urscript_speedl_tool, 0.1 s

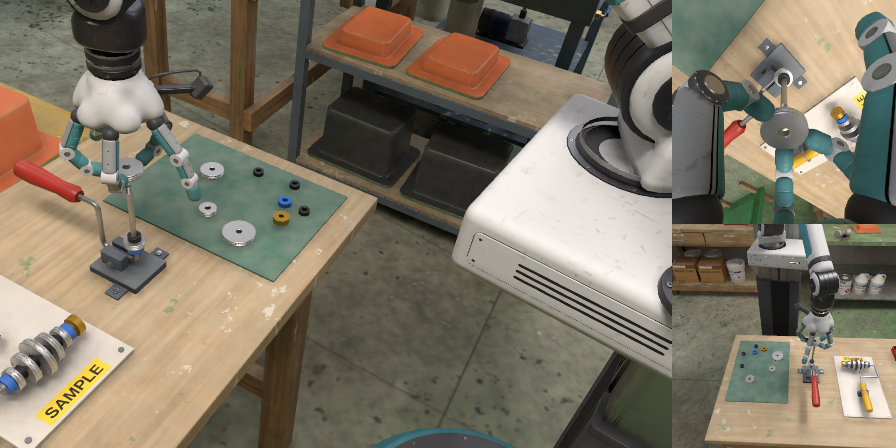R -210 528 678, 0 100 0, -57 0 -82, 37, tips 0 -26 132, 89 -29 145, 16 22 132, -15 21 132, -95 -31 143. Base. Camera 709, 8 65 76, 99 -12 0

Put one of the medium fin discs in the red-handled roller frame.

speedl(in_tool([0.001, 0.001, 0.025, 0.00, 0.00, 0.00]), a=5)
rq_move(219)
set_thumb([0.000, 0.000, 0.000])
set_index([0.000, 0.000, 0.000])
set_middle([0.000, 0.000, 0.000])
set_ring([0.000, 0.000, 0.000])
set_little([0.000, 0.000, 0.000])
set_base([0.000, 0.000, 0.00])
